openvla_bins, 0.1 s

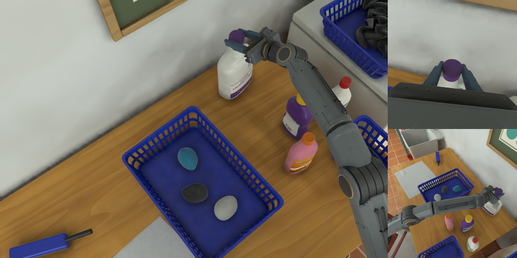R 147 -331 1373, -57 -40 71, 74 -63 24, 57. Camera 1393, -8 -45 -89

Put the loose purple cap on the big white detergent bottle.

128 129 129 124 131 127 93
